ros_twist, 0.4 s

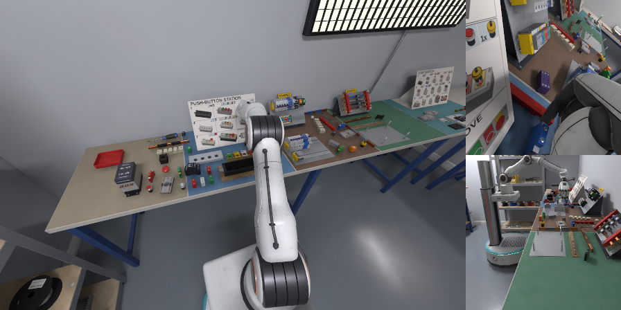R 748 -311 890, 1 0 -100, -1 -100 0, 31, tips 21 30 176, 22 103 178, 9 62 95, -14 57 85, -30 57 77. Base. Head -19 45. Camera 20 129 1587, 67 -23 -71, -32 -95 0

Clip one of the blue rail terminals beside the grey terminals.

twist: {linear: {x: -0.012, y: -0.010, z: 0.164}, angular: {x: 0.00, y: 0.00, z: 0.09}}
gripper: {position: 0.016}
thumb: {thumb_x: 0.000, thumb_y: 0.000, thumb_z: 0.000}
index: {index_x: 0.000, index_y: 0.000, index_z: 0.000}
middle: {middle_x: 0.000, middle_y: 0.000, middle_z: -0.008}
ring: {ring_x: -0.002, ring_y: 0.002, ring_z: -0.007}
little: {little_x: -0.001, little_y: 0.003, little_z: -0.007}
cmd_vel: {linear: {x: 0.000, y: 0.000}, angular: {z: 0.000}}
head: {pan: 0.00, tilt: 0.00}
